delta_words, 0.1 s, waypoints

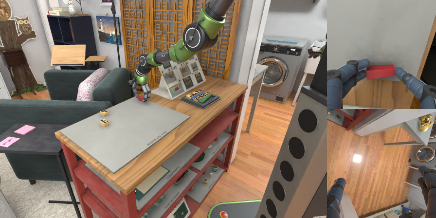R 796 305 1007, 15 78 60, 18 -62 76, 126, tips 0 -75 146, 12 74 147, -12 74 147. L -133 488 1037, 0 100 0, -79 0 62, 46, tips 0 32 145, 12 -29 146, -12 -33 147. Base. Camera 527, 0 48 88, 100 0 0

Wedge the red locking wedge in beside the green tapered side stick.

R right 1 tipaway 1i500500500m500500500 L right 9 up 28 away 1 tipaway 0 close 15t500497499i500500500m500504499 B500500500
